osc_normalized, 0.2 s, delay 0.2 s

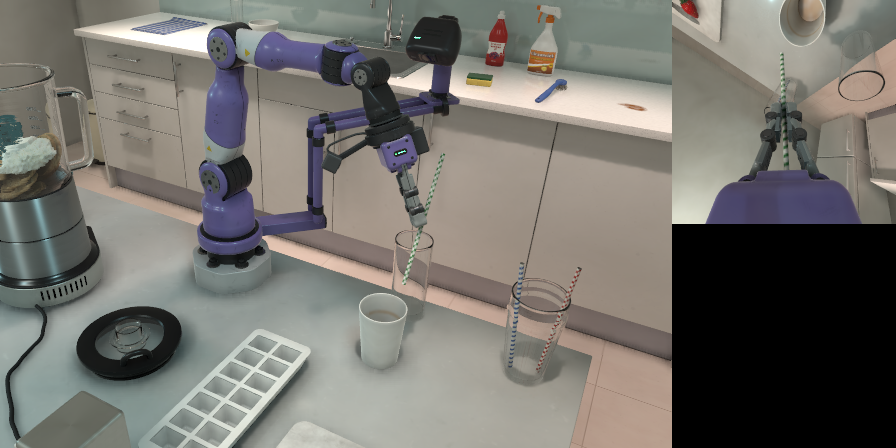R 293 238 249, 35 26 -90, -93 17 -31, 5. Camera 964 -86 649, -83 25 -49, 28 96 2

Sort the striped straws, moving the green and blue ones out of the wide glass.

[-0.188, 0.091, 0.033, 0.086, 0.145, -0.076, 1.00]
